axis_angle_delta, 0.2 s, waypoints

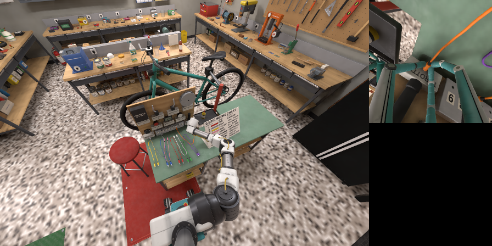R 770 -317 41, 53 -8 -84, -9 99 -14, 6, tips 0 -18 198, 7 -1 200, 2 1 198. Base. Camera 10 -33 1167, 57 -17 -80, -30 -95 -1

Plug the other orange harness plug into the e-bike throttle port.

position: 0.1 0.3 0.2; rotation: 0.20 -0.51 0.83 0.8; gripper: 4.6; thumb: 0.0 2.6 -0.9; index: -4.2 -1.8 -2.4; middle: 3.3 -2.1 -2.2
base: 0.0 0.0 0.0
